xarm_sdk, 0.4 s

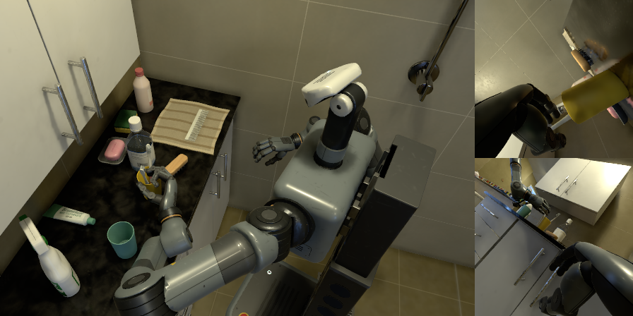R 322 -285 761, 47 48 -74, 52 53 67, 49, tips 17 14 123, 27 79 125, 6 80 125, -16 80 121. L 512 145 983, 100 -2 5, 3 98 -21, 27, tips 17 -23 124, 25 -67 125, 6 -67 125, -13 -40 66. Base. Camera -31 628 1893, 30 -58 -76, -86 -50 5
right.set_servo_cartesian([321.5, -284.9, 761.3, 137.7, 0.3, 135.5])
right.set_gripper_position(436)
right.move_thumb(17.0, 14.0, 123.5)
right.move_index(26.5, 79.4, 124.9)
right.move_middle(5.6, 80.3, 124.6)
right.move_ring(-15.6, 80.4, 121.2)
left.set_servo_cartesian([512.0, 145.1, 983.3, -76.3, 77.6, -77.8])
left.set_gripper_position(242)
left.move_thumb(16.7, -22.9, 124.0)
left.move_index(25.3, -66.7, 124.9)
left.move_middle(5.6, -66.8, 124.9)
left.move_ring(-13.1, -40.2, 66.5)
base.move(0.0, 0.0, 0.0)

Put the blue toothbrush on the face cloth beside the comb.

right.set_gripper_position(440)
right.move_thumb(17.0, 14.0, 123.7)
right.move_index(26.7, 79.6, 124.9)
right.move_ring(-15.9, 80.6, 121.2)
left.set_servo_cartesian([512.0, 145.2, 983.3, -76.4, 77.6, -77.9])
left.set_gripper_position(91)
left.move_thumb(16.8, -32.2, 124.0)
left.move_index(24.0, -57.1, 124.9)
left.move_middle(5.6, -57.2, 124.9)
left.move_ring(-13.1, -40.2, 66.8)
